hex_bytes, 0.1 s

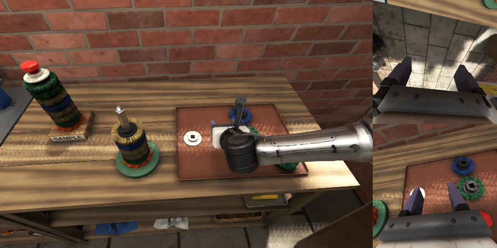R 116 452 369, -5 50 86, 100 0 6, 56. L -410 234 67, 0 100 0, 100 0 6, 94. Camera 580, 0 77 64, 100 0 0

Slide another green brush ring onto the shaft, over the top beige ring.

7E08F28A87937FB83C68C800800800800800800000
